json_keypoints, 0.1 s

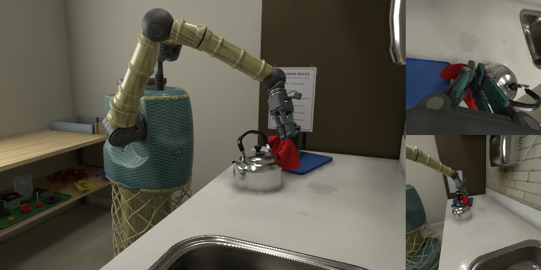R 702 156 159, 52 -23 -82, -7 -97 23, 7. Camera 1461 -789 407, -79 58 -21, 60 80 0
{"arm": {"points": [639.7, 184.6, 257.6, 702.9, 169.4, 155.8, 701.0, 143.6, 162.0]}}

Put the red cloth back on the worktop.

{"arm": {"points": [675.6, 185.5, 271.1, 739.7, 171.6, 169.8, 738.1, 146.1, 175.7]}}
